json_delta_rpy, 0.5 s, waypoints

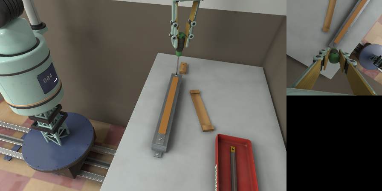R 765 96 222, 0 0 -100, -90 -44 0, 32. Camera 815 -641 600, -20 70 -68, 96 27 -1

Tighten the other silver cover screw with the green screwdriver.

{"arm": {"position": {"x": -0.2, "y": 1.4, "z": -4.4}, "rotation": {"roll": -0.1, "pitch": 0.0, "yaw": -26.4}, "grip": 0.00}}
